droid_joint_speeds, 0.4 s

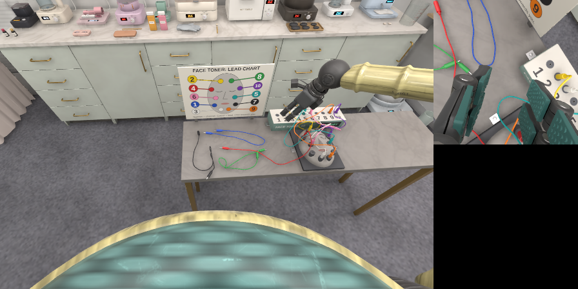R joints 107 62 59 111 92 51 1, 736 -305 214, 25 26 -93, 71 -70 0, 44. Torso joints 789. Base. Camera 124 -1 809, 60 0 -80, 0 -100 0

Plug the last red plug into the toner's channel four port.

[-0.19, 0.18, 0.13, 0.10, 0.28, -0.53, -0.70, 0.60, 0.000, 0.000, 0.000, 0.000]
